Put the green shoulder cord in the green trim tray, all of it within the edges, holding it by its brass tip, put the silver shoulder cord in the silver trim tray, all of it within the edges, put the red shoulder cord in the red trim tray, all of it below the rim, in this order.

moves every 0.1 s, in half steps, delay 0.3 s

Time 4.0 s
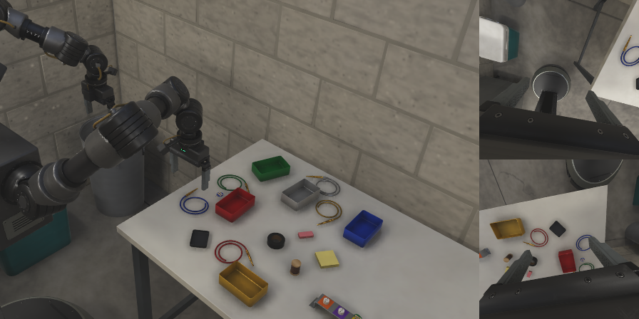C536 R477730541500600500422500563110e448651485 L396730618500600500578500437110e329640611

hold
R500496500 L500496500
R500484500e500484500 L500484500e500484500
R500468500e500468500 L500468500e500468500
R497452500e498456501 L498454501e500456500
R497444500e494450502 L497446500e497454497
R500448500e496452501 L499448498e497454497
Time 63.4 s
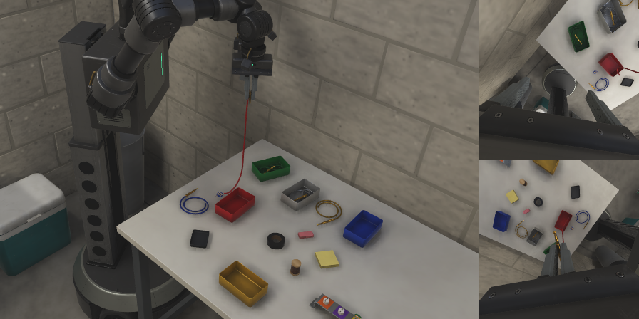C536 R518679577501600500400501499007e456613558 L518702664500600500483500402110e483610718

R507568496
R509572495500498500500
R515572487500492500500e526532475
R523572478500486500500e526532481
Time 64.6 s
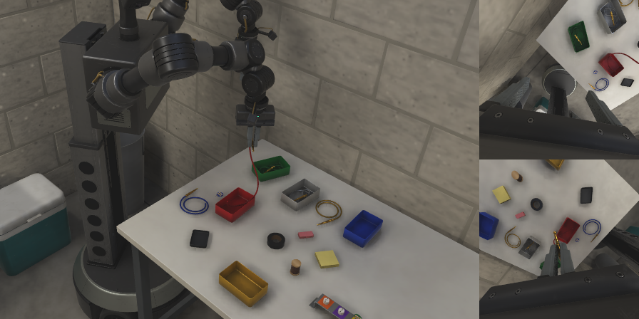C536 R521718569500600500400500495007e468634538 L518702664500600500483500402110e483610719

R449584517501542502500
R459584519501542502500
R478584524500544500500e539544506
R499584530500546500500
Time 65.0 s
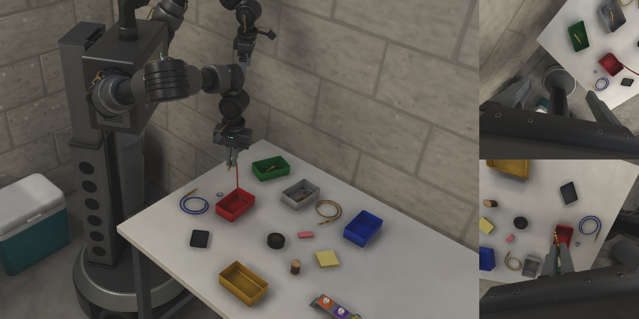C536 R506736567501600500405501530007e465644526 L517702664500600500483500402110e483610719

R519584544500544500500
R532584551500540500500
R544584549500534500500
R551584536500526500500e558560545
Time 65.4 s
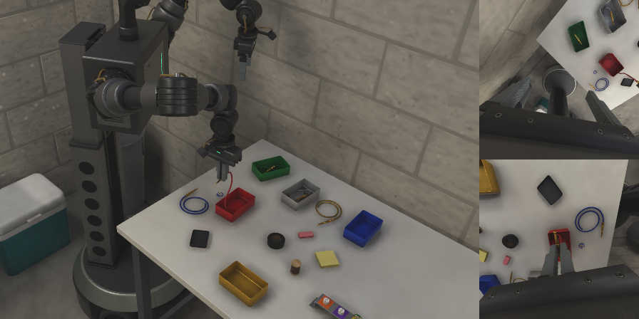C536 R501753572500600500418500558007e473654527 L517702664500600500483500402110e483610719

R548578520502518499500
R539572506500512497500e528566515
R520564502e517572502
R501556502
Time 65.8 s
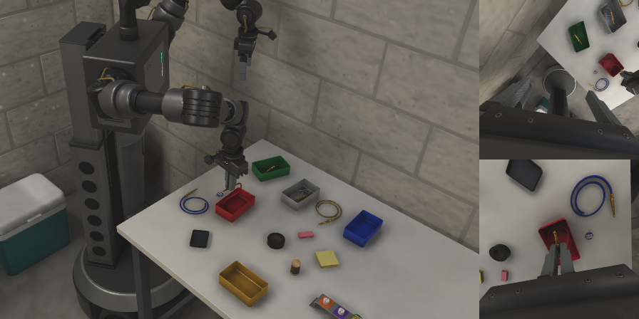C536 R509771581499600500435500576007e487666536 L518702664500600500483500401110e483610718

R491546502
R488540502500496500500
R488530502
R488522502500494500500e499528496
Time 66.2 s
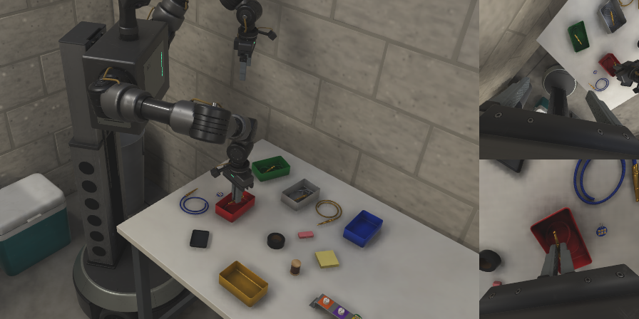C536 R514785582500600500439500580007e491680538 L518702664500600500483500402110e483610718

R493512501
hold
hold
hold
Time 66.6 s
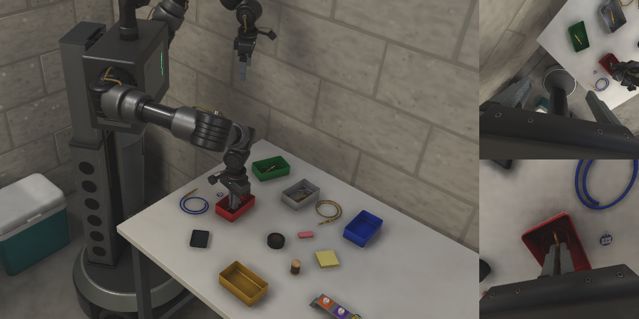C536 R512791583500600500437500578007e492686538 L518702664500600500483500402110e483610718

R498500501500500500513
hold
hold
hold
hold
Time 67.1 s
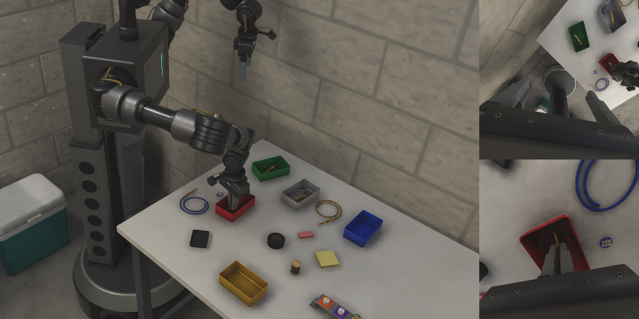C536 R511792583500600500437500577007e492687538 L518702664500600500483500401110e483610719

hold
R500494500
R500484500
R500466500
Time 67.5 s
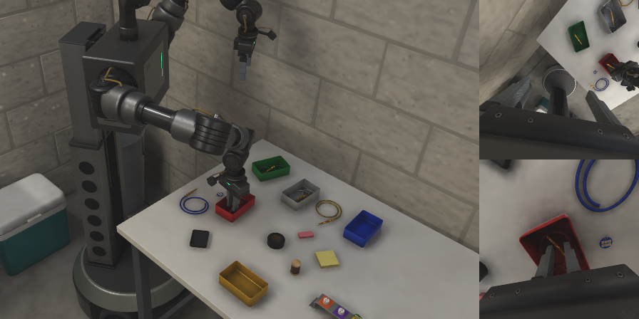C536 R511792583500600500437500577020e492687538 L518702664500600500483500402110e483610718

R500444500
R500424500
R500410500e484430493
R506408498e482426497
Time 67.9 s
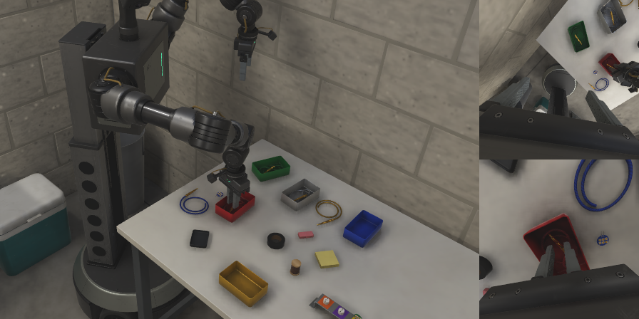C536 R511787583500600500437500577020e491684537 L518702664500600500483500402110e483610718

R515414490
R530426477
R546438464
R559450456
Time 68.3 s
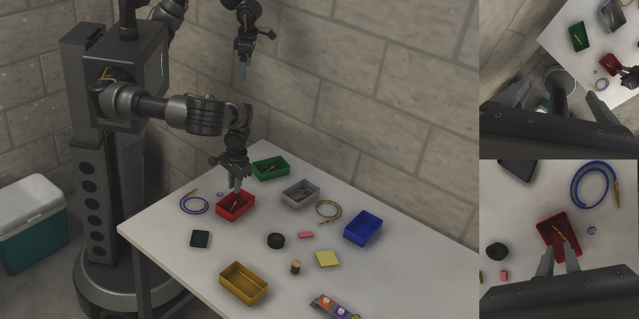C536 R512769582501600500437500577020e488671535 L518702664500600500483500401110e483610718

R569458448
R569462448
R562466453
R550474463e504484515
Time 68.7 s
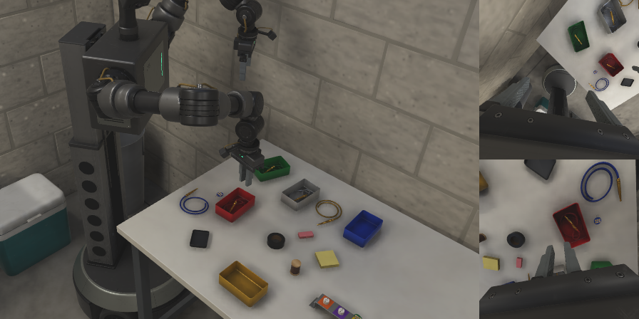C536 R522757575500600500437500577020e484663534 L518702664500600500483500402110e483610718

R534484475
R518490487
R508496494
hold
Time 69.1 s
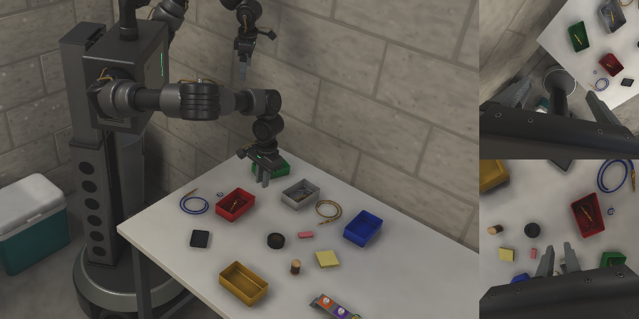C536 R534751566500600500437500577020e484660536 L518702664500600500483500402110e483610719

hold
hold
hold
hold
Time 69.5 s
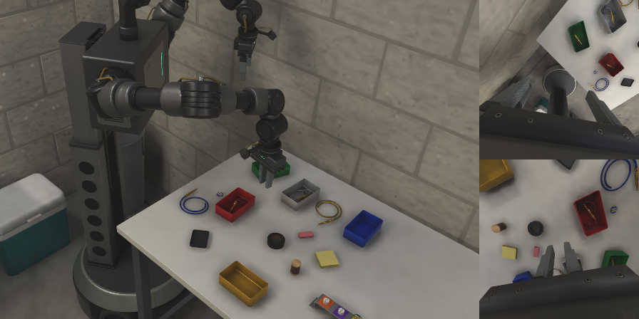C536 R535750565500600500437500577020e485660537 L518702664500600500483500402110e483610718

hold
hold
hold
hold
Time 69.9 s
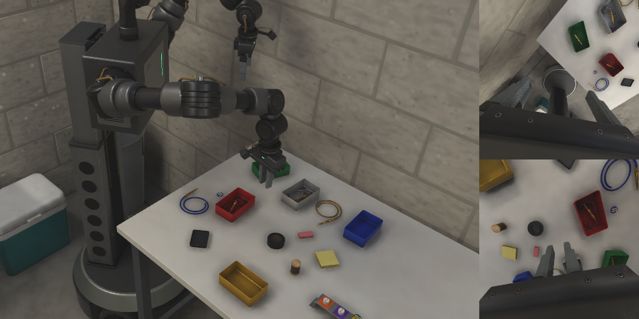C536 R535750565500600500437500577020e485660537 L518702664500600500483500402110e483610718

hold
hold
hold
hold
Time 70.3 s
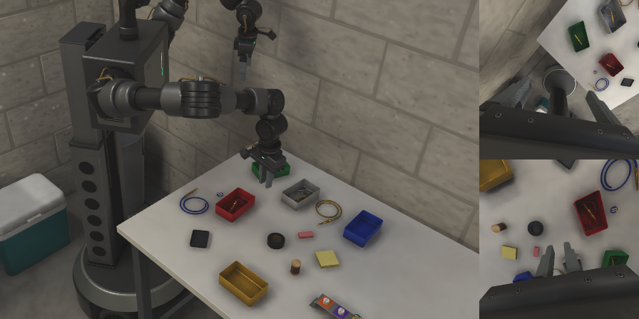C536 R535750565500600500437500577020e485660537 L518702664500600500483500402110e483610718

done
